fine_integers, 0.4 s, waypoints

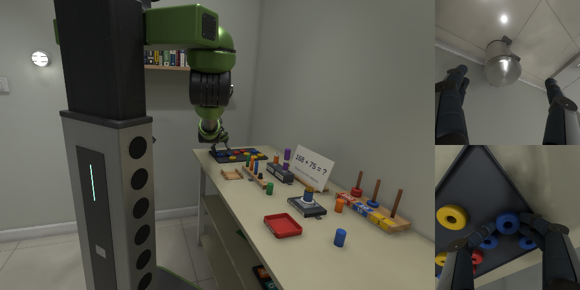R 685 49 802, 9 5 -99, -25 97 3, 37, tips 0 -27 145, 12 27 147, -12 26 147. L 442 585 643, -15 25 -96, -95 23 21, 126, tips 0 75 145, 12 -74 147, -12 -74 147. Base. Camera -537 -591 1292, 84 46 -30, 49 -87 5
68495,4868,80203,-3742,30181,603,3680,0,-2741,14541,1151,2687,14687,-1152,2611,14698,44194,58479,64251,-18704,24367,4616,12610,0,7518,14543,1152,-7409,14653,-1151,-7409,14653,0,0,0

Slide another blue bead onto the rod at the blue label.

68415,4713,81620,-3735,30143,674,1989,0,-2046,14429,1152,2060,14571,-1152,2039,14586,44193,58381,64343,-18825,24342,4514,12610,0,7519,14542,1151,-7410,14652,-1151,-7410,14652,-6,-58,5
